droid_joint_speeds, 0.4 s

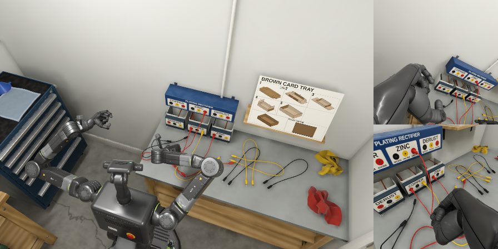R joints 134 28 -105 127 -107 93 -11, 468 -75 193, 49 36 -80, 53 -85 -6, 0, tips 22 46 82, 17 49 125, 6 43 77, -10 40 70, -23 38 61. L joints 138 88 -86 124 -78 56 -91, 421 256 372, 31 -85 -43, -94 -34 0, 24, tips 17 -20 106, 16 -75 108, 6 -43 74, -10 -40 66, -21 -39 60. Torso joints 194. Base. Camera -318 -449 1602, 56 20 -81, 32 -95 -1

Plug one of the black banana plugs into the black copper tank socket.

[-0.18, -0.21, -0.12, -0.42, -0.01, -0.01, -0.15, 1.00, -0.004, -0.001, -0.005, 0.000, -0.003, 0.001, 0.000, 0.000, 0.000, 0.000, 0.000, 0.000, 0.000, 0.000, 0.000, 0.00, 0.00, 0.00, 0.00, 0.00, 0.00, 0.00, 0.75, 0.000, 0.000, 0.000, 0.000, 0.000, 0.000, 0.000, 0.000, 0.000, 0.000, 0.000, 0.000, 0.000, 0.000, 0.000, 0.000, 0.000, 0.000, 0.000]
